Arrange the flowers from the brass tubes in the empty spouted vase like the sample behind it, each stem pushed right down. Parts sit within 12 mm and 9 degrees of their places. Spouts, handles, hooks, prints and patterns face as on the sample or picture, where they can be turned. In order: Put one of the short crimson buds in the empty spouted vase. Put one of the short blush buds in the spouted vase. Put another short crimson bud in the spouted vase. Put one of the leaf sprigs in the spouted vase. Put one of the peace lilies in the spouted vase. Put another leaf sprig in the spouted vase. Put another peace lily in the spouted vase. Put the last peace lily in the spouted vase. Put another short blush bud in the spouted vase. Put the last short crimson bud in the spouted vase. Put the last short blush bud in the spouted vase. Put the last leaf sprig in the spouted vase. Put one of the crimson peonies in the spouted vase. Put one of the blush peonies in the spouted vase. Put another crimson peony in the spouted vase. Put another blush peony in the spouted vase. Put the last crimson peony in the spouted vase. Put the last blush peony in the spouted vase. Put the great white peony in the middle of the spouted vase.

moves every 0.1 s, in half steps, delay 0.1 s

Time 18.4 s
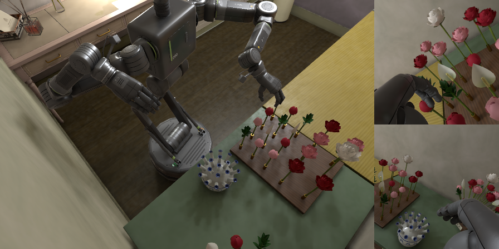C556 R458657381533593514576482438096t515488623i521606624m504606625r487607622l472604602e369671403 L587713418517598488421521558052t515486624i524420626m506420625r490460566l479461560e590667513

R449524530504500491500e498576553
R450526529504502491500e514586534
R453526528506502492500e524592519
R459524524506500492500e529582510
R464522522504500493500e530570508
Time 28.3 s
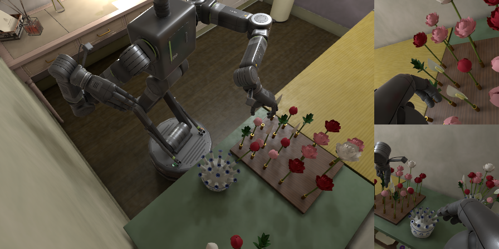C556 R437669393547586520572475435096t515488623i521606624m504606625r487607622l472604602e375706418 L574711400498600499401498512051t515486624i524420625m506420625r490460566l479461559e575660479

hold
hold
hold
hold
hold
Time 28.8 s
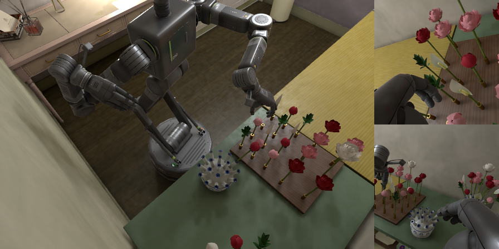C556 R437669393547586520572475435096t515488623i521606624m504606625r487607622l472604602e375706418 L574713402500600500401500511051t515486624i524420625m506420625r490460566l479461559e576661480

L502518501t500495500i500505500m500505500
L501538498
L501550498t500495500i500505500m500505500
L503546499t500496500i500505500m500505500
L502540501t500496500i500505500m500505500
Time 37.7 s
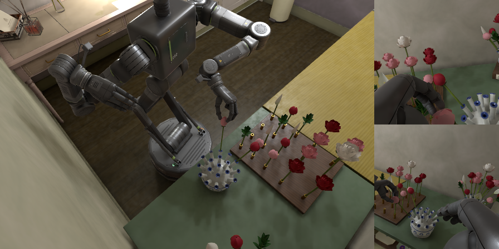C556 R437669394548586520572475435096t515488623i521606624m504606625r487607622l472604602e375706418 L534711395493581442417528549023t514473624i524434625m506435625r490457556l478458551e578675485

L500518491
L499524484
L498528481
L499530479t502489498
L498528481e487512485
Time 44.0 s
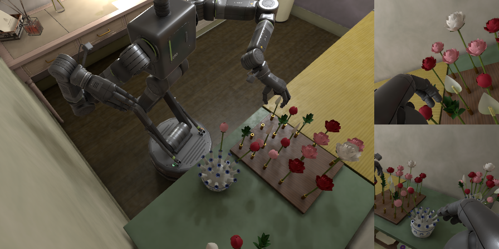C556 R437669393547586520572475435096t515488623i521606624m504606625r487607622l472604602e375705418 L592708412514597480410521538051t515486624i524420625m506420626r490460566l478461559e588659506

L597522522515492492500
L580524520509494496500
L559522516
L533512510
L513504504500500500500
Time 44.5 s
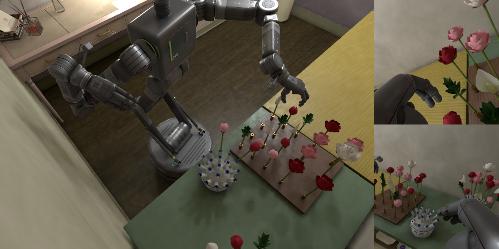C556 R437669393547586520572475435096t515488623i521606624m504606625r487607622l472604602e375705418 L615714417519598493409521535051t515486624i524420625m506420626r490460566l478461559e589661509

hold
hold
hold
hold
L504518500t500497500i500503500m500503500e499502497
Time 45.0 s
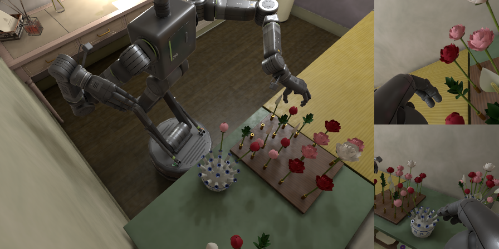C556 R437669393547586520572475435096t515488623i521606624m504606625r487607622l472604602e375705418 L615714417519598493409521535051t515486624i524420625m506420626r490460566l478461559e589661508

L510536498t500495500i500505500m500505500
L513548497t500495500m500505500
L513546497t500496500i500504500m500505500
L510536498t500496500i500504500m500505500
L506526501t500496500i500504500m500505500
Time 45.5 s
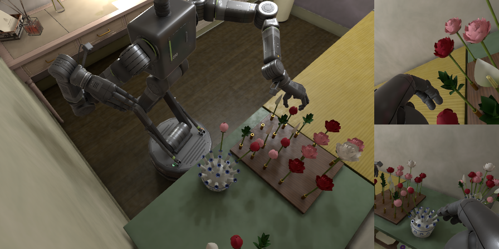C556 R437669393547586520572475435096t515488623i521606624m504606625r487607622l472604602e375705419 L617722416519598493409521535041t515481624i524426625m506426625r490460566l478461559e588665507

L504514502t500496500i500504500m500505500
Lt500499500i500504500m500501500
Lt500498499i499500500m500502499
Lt500493499i499501500m500503499r500500498l501500499
Lt500491498i499502499m500504498r500500497l501500497
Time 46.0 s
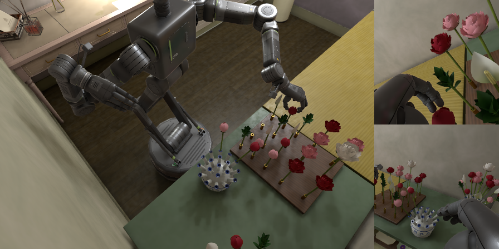C556 R437669393547586520572475435096t515488623i521606624m504606625r487607622l472604602e375705418 L618726416519598493409521535034t515479624i524430625m506430625r490460566l478461559e588667507

Lm500504499r500500497
Lt500492499i500504500m500505499r500500497l501500497
Li500504500r500500497
Lr500500497l500500498
L502492501t501489498i500505499m500507498r500500497l500500498
L502474501t501487497i500506499l500500498
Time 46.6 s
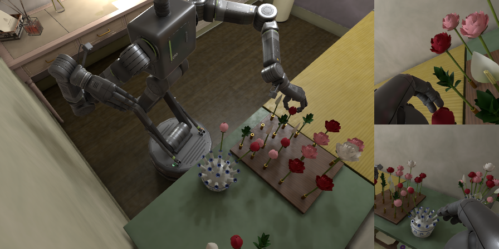C556 R437669393547586520572475435096t515488623i521606624m504606625r487607622l472604602e375705418 L618726416519598493409521535031t515477624i523430625m506431625r490460560l479461555e588667507

L504456500t501486497i499507499m499508498r500499498l500499498e502472505
L502444501m499508498l500499498e502466505
L491444504500502500500t501486497i499507498m500508498r500499498e503466508
L471446508501502498500r499499499l500499499
L447450512503508495500
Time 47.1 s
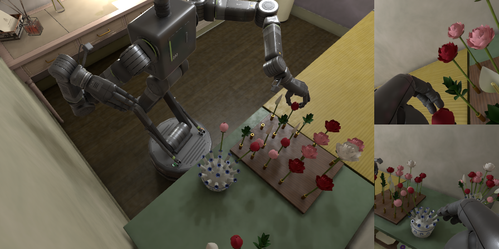C556 R437669393547586520572475435096t515488623i521606624m504606625r487607622l472604602e375705418 L616714416520598492409521536028t515475624i523432625m506433625r490459557l479459552e589659508

L424450513503516490500
L411450512503522486500t500486497r500498499
L411452507504526482500e497464505
L415456500509530482500
L419456493509532482500
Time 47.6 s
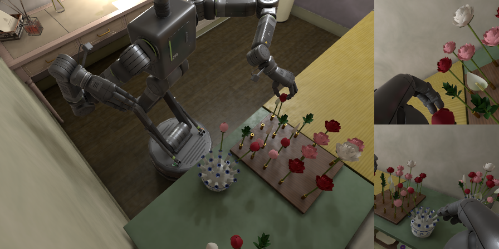C556 R437669393547586520572475435096t515488623i521606624m504606625r487607622l472604602e375705418 L598703419528596491418529549026t515474624i523433625m507433625r490457556l478459551e589653511

L421456487509532482500
L422456481511530483500
L424456473513530482500e480458459
L427456463513530482500e475454452
L433456455513530482500e471456447
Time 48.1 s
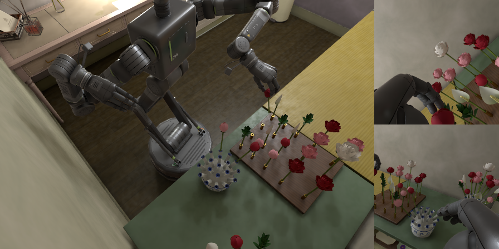C556 R437669394547586520572475435096t515488623i521606624m504606625r487607622l472604602e375705418 L578691415541591490440535572026t515474624i523433625m507433625r490457556l478459551e585644504

L438458449513530482500e468460448
L443456445515530483500
L445458441517528484500
L449456436517526484500
L449456432517528484500
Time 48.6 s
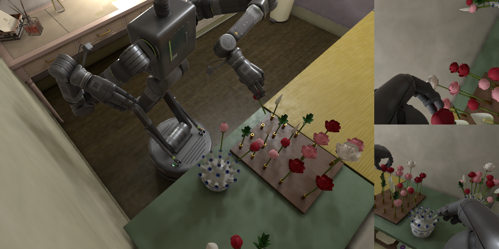C556 R437669393547586520572475435096t515488623i521606624m504606625r487607622l472604602e375705418 L560679400554584490469531590025t515474624i523433625m507433625r490457556l478459551e574632488

L449456432516526486500e447468445
L447452431513520487500e442472442
L451452437510514489500e450494444
L460462455504508496500e464508455
L475474474503504499500e476506472
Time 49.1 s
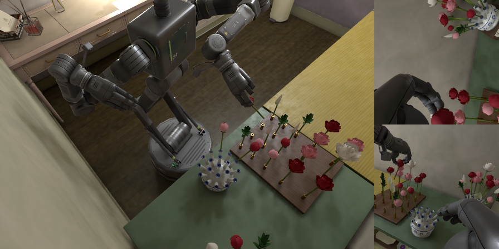C556 R437669393547586520572475435096t515488623i521606624m504606625r487607622l472604602e375705418 L547667383562578490489522597025t515474624i523433625m507433625r490457556l478459551e562629474

hold
L502496501
hold
hold
hold
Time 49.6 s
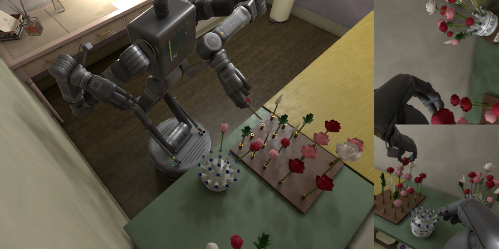C556 R437669394547586520572475435096t515488623i521606624m504606625r487607622l472604602e375705418 L544665381562578490490521597025t515474624i523433625m507433625r490457556l478459551e561629473

B500502495
B501506485
B502511474
B503516464
B503520454
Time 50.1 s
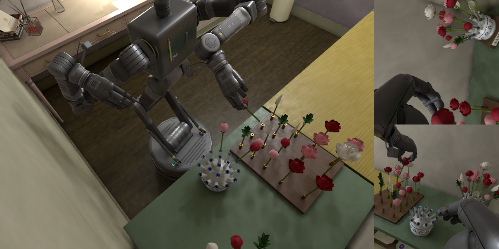C556 R435669396548586518569475432096t515488623i521606624m504606625r487607622l472604602e374705424 L541665379561578487494521598025t515474624i523433625m507433625r490457556l478459551e562629472

B504524444
B504527437
B505530432
B506532427
B507533422
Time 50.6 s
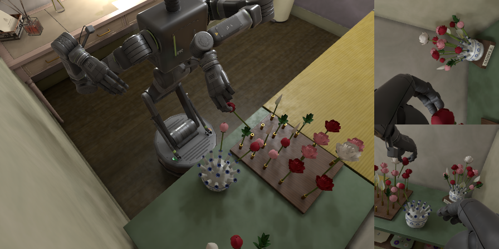C556 R427669418551586506552475418096t515488623i521606624m504606625r487607622l472604602e375705463 L526665377556578473517521596025t515474624i523433625m507433625r490457556l478459551e569629459

B507534419
B507535418
B507534420
B507533422
Li500504499m499507497 B506531426
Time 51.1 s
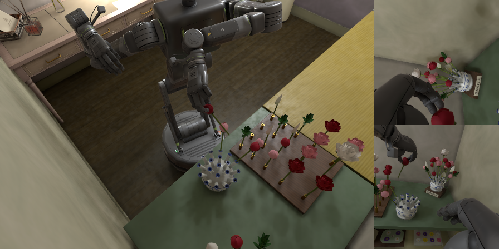C556 R425669446551586491525475406096t515488623i521606624m504606625r487607622l472604602e388705504 L508665377546578458545521587025t515474624i523433625m507433625r490457556l478459551e572629443

B505530431
B505527438
B504524445
B503520453
B502516463
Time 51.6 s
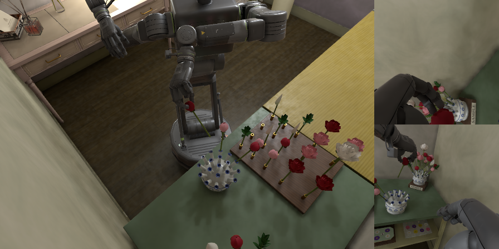C556 R428669466547586480504475403096t515488623i521606624m504606625r487607622l472604602e402705528 L494665381536578449562521575025t515474624i524433625m506434625r490457556l478459551e571629434

B502511473
B501506484
hold
hold
hold
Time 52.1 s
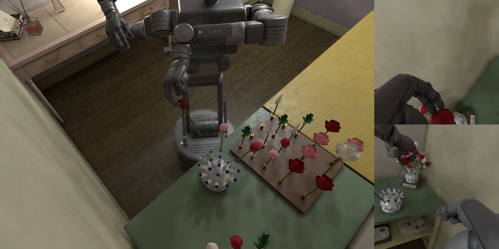C556 R430669474546586476496475403096t515488623i521606624m504606625r487607622l472604602e410705538 L489665384531578446569521570025t515474624i524433625m506434625r490457556l478459551e570629429

hold
hold
L504516500
L502536501
L500562500m500506498
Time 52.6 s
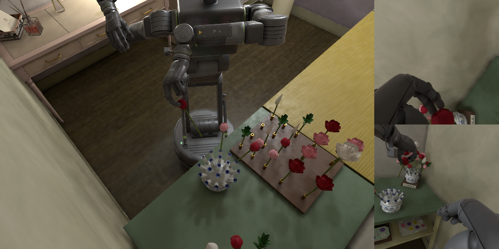C556 R431669474546586476496475403096t515488623i521606624m504606625r487607622l472604602e410705538 L489666384531578446568521570025t515474624i524433625m506434625r490457556l478459551e571629429

L501580498e496560478
L503598499e496588471
L504606500e499614470
L505602498e497612479
Re502502501 L505596498e498610486
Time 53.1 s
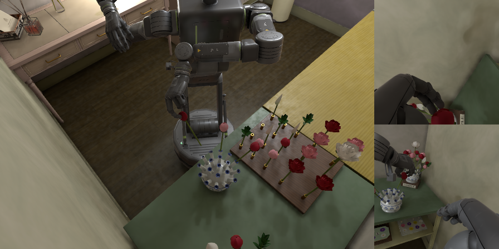C556 R430669474546586476496475403096t515488623i521606624m504606625r487607622l472604602e410705538 L489690384531578446569521570025t515474624i524433625m506434625r490457556l478459551e571652422

L504576496e498580495
L504556496e498562499
L504530497
hold
hold
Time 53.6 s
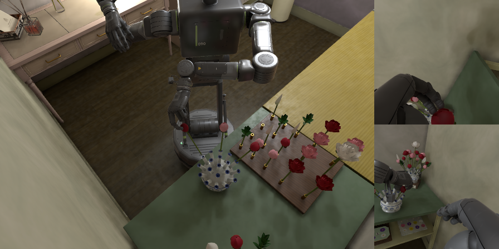C556 R430669474546586476496475403096t515488623i521606624m504606625r487607622l472604602e410705538 L489704384531578446569521570025t515474624i524433625m506434625r490457556l478459551e571666422

hold
L504502497502498501500
L504504497
L502508496502498501500
L502508496
L504510496
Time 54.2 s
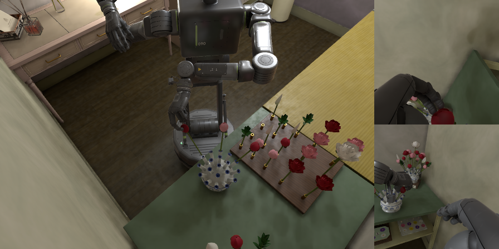C556 R430669474546586476496475403096t515488623i521606624m504606625r487607622l472604602e410705538 L489706383531579447568521571025t515474624i524433625m506434625r490457556l478459551e571667422

L509512496e502520501
L513514493e508534502
L513518491e508532502
L515520487e508522502
L516522486
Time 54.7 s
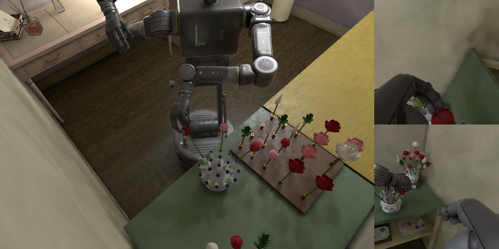C556 R430669474546586476496475403096t515488623i521606624m504606625r487607622l472604602e410705538 L491709382531579447568521571025t515474624i524433625m506434625r490457556l478459551e572672422

L517526484
L519530485
L520530483
L519528485t499487496m499505499
L515522487
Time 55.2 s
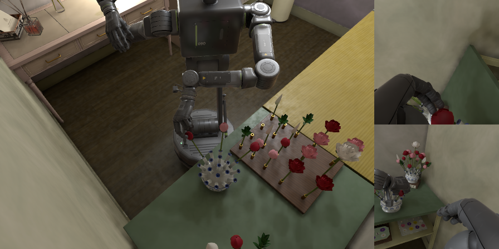C556 R430669474546586476496475403096t515488623i521606624m504606625r487607622l472604602e410705538 L494715379531579447568521571025t515474624i524433625m506434625r490457556l478459551e576675422

L511514492
hold
hold
Lt501489497i500505499m500507498
hold
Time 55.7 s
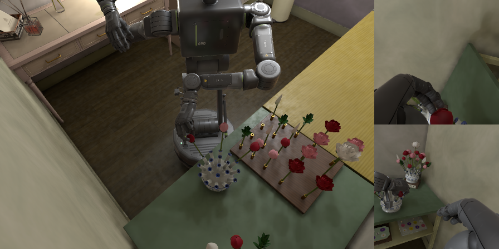C556 R430669474546586476496475403096t515488623i521606624m504606625r487607622l472604602e410705538 L495717378531579447568521570025t514473624i524433625m505433625r490457556l478459551e577677422

hold
L504502497t500494499i500502500m500503500
L502496501t500499500i499500500m500500501
L498486508499500502500t500501500i500499500m500499500e493504501
L493474514499500502500t500501500i500498500m500498500e493504501
L494464521t500502500i500497500m500498499e489492499
L502458523502498501500t500507500i500493500m500493500r500501502l500501502e495482497
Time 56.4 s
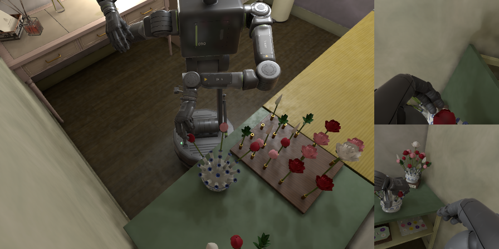C556 R431669474546586476496476403096t515488623i521606624m504606625r487607622l472604602e410705538 L494714380531579447567522571028t514474624i524431625m505431625r490457556l478459551e576677422

L526456520502494505500t501512500i500488500m500488500r500501504l500501503e517484497
L554458513504488511500t501516500i500484500m501484500e541488498
L570464508505482516500t501513501r500501506l501501505e551496501
L574470504508476520500e550498503
L571478502510474521500t500503500m500498500r500501504l501501504
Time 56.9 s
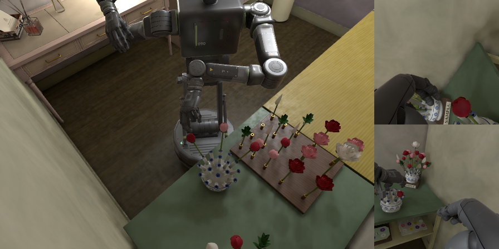C556 R430669474546586476496475403096t515488623i521606624m504606625r487607622l472604602e410705538 L503705385529582450560524576061t515491624i524415625m506415625r490459561l478460555e583674422

L567484500510474521500r500500502l500500502
L566488502511474519500r500500502
L569492501513472520500
L572496500513472520500
L570502499514472521500
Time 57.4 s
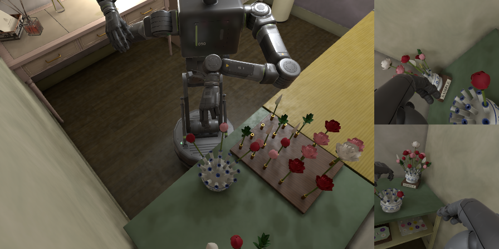C556 R430669474546586476496475403096t515488623i521606624m504606625r487607622l472604602e410705538 L519701386523591464537526589065t515493624i524413625m506413625r490459566l478461559e596677424

L568506498515474519500e547514517
L567512500515474519500e548514520
L567514500516474517500
L564518501516474517500
L565522499516474517500
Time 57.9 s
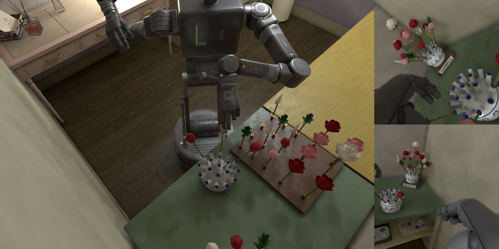C556 R430669474546586476496475403096t515488623i521606624m504606625r487607622l472604602e410705538 L538704387512598483508516598065t515493624i524413625m506413625r490459566l478461559e611683430

L565526499518474518500
L570530499517476515500
L569534501516480513500
L562536502512486508500
L547532501506492505500
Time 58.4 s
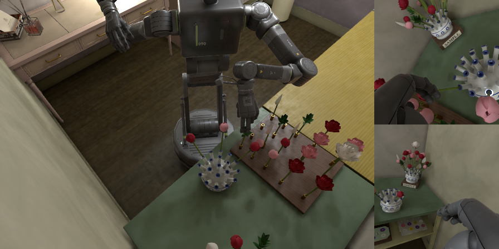C556 R431669474546586476496475403096t515488623i521606624m504606625r487607622l472604602e410705538 L554712388501600499487501599065t515493624i524413625m506413625r490459566l478461559e623689439

L527520500
hold
hold
hold
hold
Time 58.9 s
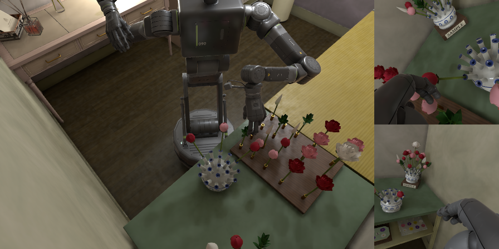C556 R430669474546586476496475403096t515488623i521606624m504606625r487607622l472604602e410705538 L558715389499600500484500599065t515493624i524413625m506413625r490459566l478461559e625690441

L504520493t500497500i500504500m500503500e503502504
L505540489t500495500i500506500m500505500e504512509
L506550492t500495500i500506500m500505500e505518512
L504548496t500495500i500506500m500505500
L504536497t500496500i500505500m500505500
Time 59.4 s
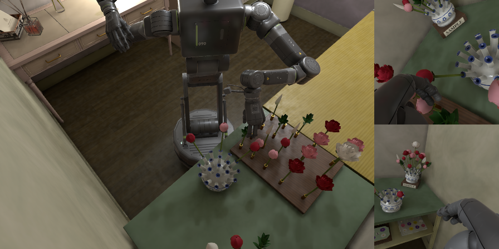C556 R430669474546586476496475403096t515488623i521606624m504606625r487607622l472604602e410705538 L559723387500600500484500599055t515489624i524419625m506418625r490459566l478461559e626693443

L501526498t500496500i500505500m500505500
L503514499t500496500i500505500m500505500
Lt500501500i500499500m500505500
Lt500497500i499500500m500501500
Lt501491499i499502500m500501499r500500498l501500498
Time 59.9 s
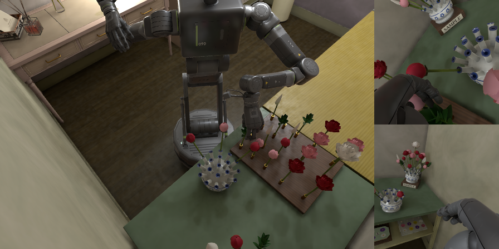C556 R430669474546586476496475403096t515488623i521606624m504606625r487607622l472604602e410705538 L559727387500600500484500599048t515487624i524424625m506424625r490459566l478461559e626695444

Lt501489499i499504500m500502499r500500497
Li500505500m500504499r500500497l501500497
Lt500492499i500506499m500505499r500500497
Lr500500497l500500498
Lr500500497l500500498
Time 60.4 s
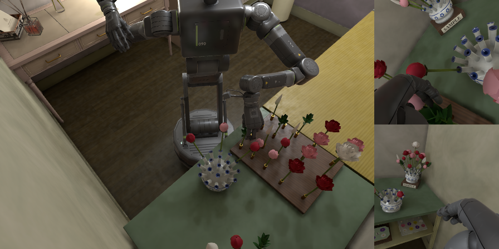C556 R430669474546586476496475403096t515488623i521606624m504606625r487607622l472604602e410705538 L559727387500600500484500599045t515484624i524425625m506424625r490459562l479461556e626695444

L502490496
L502472496i500503500r500499497l500499498
L502454496
L501444498t500492500i499504500m500504500r500499497l500499498
L495444511498502499500
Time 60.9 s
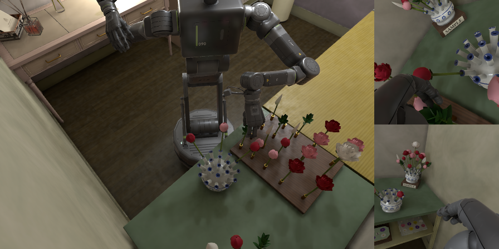C556 R430669474546586476496475403096t515488623i521606624m504606625r487607622l472604602e410705538 L559719387500600500484500599043t515483624i524425625m506425625r490458558l478459553e626692442

L482456531496506498500t500491499i500505499m500505499r499499498l500499498
L471470548491512496500
L462480557486522493500e496490494
L457484559480528490500e493492492
L455488554479530487500
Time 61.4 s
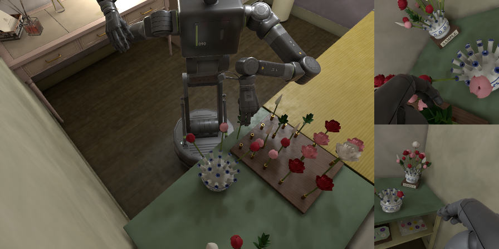C556 R430669474546586476496475403096t515488623i521606624m504606625r487607622l472604602e410705538 L552712397503600492496508600041t515482624i524426625m507426625r490458556l478458551e625689440

L453492548479530487500
L450492542482530487500
L445492535482528487500
L439492523481528484500
L436492512482528482500
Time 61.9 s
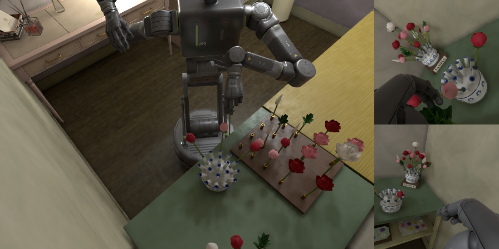C556 R430669474546586476496475403096t515488623i521606624m504606625r487607622l472604602e410705538 L539709408510595472523525594040t515482624i524427625m507426625r490458556l478458551e618689436

L437492500482528482500e446480469
L437492491482528482500e450474470
L439492483483528480500
L439494474483526480500t501492499i499505500m500505499r500499500
L435494465484524479500
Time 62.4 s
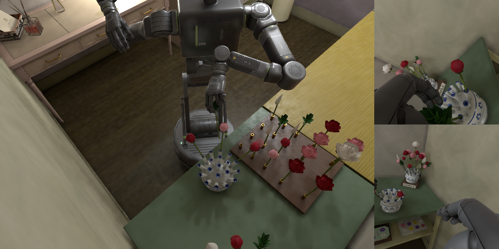C556 R430669474546586476496475403096t515488623i521606624m504606625r487607622l472604602e410705538 L521707406517586452553533578040t515482624i524427625m507426625r490458556l478458551e602683427

L439496461487520482500
L448500461492514489500e462482487
L467500468
hold
L500500496
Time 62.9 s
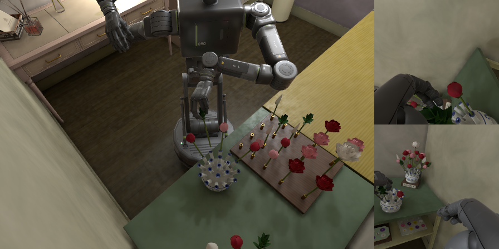C556 R430669474546586476496475403096t515488623i521606624m504606625r487607622l472604602e410705538 L509707398520581445563533570039t515482624i523428625m507427625r490457556l478458551e593679424

L503500499500500500500
hold
hold
L504500496499502502500
L507500495496502503500
